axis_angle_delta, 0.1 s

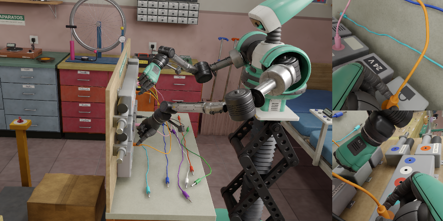R 594 30 1126, 64 -6 -77, -1 100 -9, 5, tips 18 33 124, 16 61 126, 7 45 63, -10 43 56, -22 42 51. L 592 164 929, 68 33 -66, -2 90 43, 5, tips 16 -33 124, 15 -62 126, 7 -45 63, -10 -43 56, -22 -42 51. Base. Camera 560 1454 1590, -6 -93 -36, -100 4 6

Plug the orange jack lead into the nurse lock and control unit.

right position: -3.0 -0.3 1.6; rotation: 0.04 -0.96 -0.26 0.2; gripper: 1.5; thumb: -0.1 -1.0 0.0; index: 0.0 0.9 -0.1; middle: 0.0 -0.1 0.4; ring: 0.0 -0.1 0.4; little: 0.0 0.0 0.2
left position: -2.5 -0.8 1.5; rotation: -0.67 -0.32 0.67 1.5; gripper: 1.5; thumb: 0.0 0.9 0.0; index: 0.0 -0.8 -0.1; middle: 0.0 0.0 0.2; ring: 0.0 0.2 0.4; little: 0.0 0.0 0.3
base: 0.0 0.0 0.0
